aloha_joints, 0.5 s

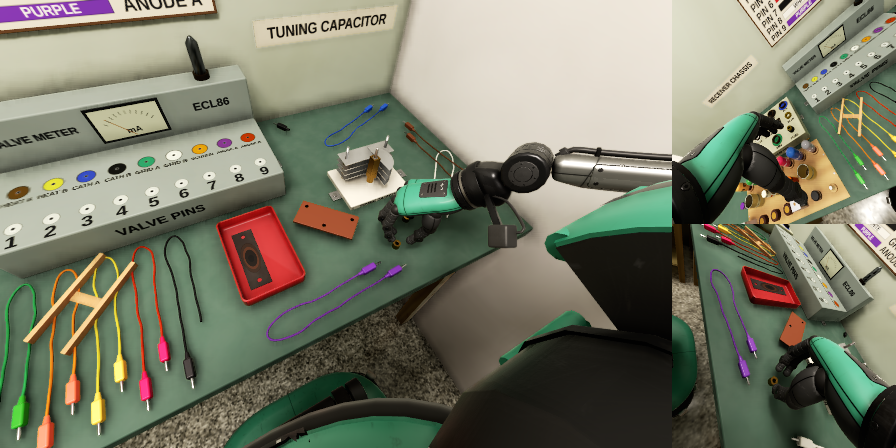R joints 76 113 -94 139 95 -32 -29, 311 -298 841, 0 1 -100, 71 70 0, 18, tips 15 30 125, 23 63 125, 6 64 125, -10 40 66, -21 39 59. L joints 85 127 -52 140 105 -65 20, 320 378 1071, 0 0 -100, -100 0 0, 96, tips 15 12 123, 21 -106 124, 4 -106 125, -13 -107 122, -28 -104 102. Torso joints 222. Base. Head -28 47. Camera 134 -37 1261, 49 -32 -81, -46 -89 7
[1.484, 2.225, -0.901, 2.447, 1.831, -1.141, 0.343, 1.00, 0.015, 0.012, 0.123, 0.021, -0.106, 0.124, 0.004, -0.106, 0.125, -0.013, -0.107, 0.122, -0.028, -0.104, 0.102, 1.322, 1.977, -1.643, 2.431, 1.654, -0.560, -0.499, 0.19, 0.015, 0.030, 0.125, 0.023, 0.063, 0.125, 0.006, 0.064, 0.125, -0.010, 0.040, 0.066, -0.021, 0.039, 0.059, 0.222, 0.000, 0.000, 0.000, -0.481, 0.820]

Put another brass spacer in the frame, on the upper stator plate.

[1.484, 2.225, -0.901, 2.447, 1.831, -1.141, 0.343, 1.00, 0.015, 0.012, 0.123, 0.021, -0.106, 0.124, 0.004, -0.106, 0.125, -0.013, -0.107, 0.122, -0.028, -0.104, 0.102, 1.318, 1.971, -1.648, 2.426, 1.648, -0.552, -0.499, 0.19, 0.015, 0.030, 0.125, 0.024, 0.063, 0.125, 0.007, 0.063, 0.125, -0.010, 0.040, 0.066, -0.021, 0.039, 0.060, 0.222, 0.000, 0.000, 0.000, -0.481, 0.820]
